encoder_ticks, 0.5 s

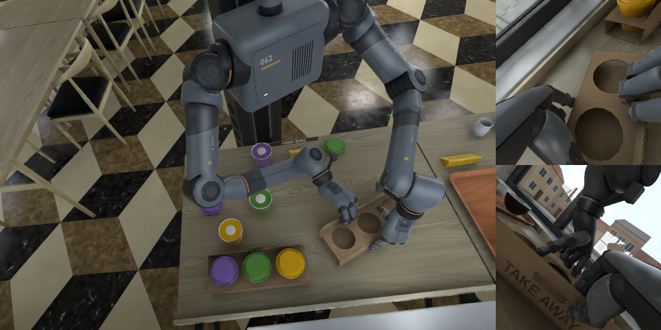R joints 42 39 -95 109 -29 -81 107, 482 -10 58, 49 -1 -87, 87 8 49, 2, tips 15 31 125, 24 48 122, 6 51 123, -13 50 120. L joints 44 31 -53 87 58 -74 13, 555 45 45, -36 14 -92, -66 65 36, 73, tips 17 13 122, 30 -111 122, 6 -44 75, -13 -41 67. Torso joints 664. Base. Camera 643 -367 881, -52 19 -83, 50 86 -11
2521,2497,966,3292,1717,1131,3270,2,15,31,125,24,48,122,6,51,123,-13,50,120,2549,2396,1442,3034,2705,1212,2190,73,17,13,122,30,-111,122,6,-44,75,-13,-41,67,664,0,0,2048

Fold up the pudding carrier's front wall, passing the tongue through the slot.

2534,2493,959,3265,1711,1142,3285,0,18,50,119,24,47,122,6,51,122,-13,50,120,2551,2392,1439,3030,2723,1205,2169,57,17,12,122,27,-93,126,6,-44,74,-13,-41,66,663,0,0,2048
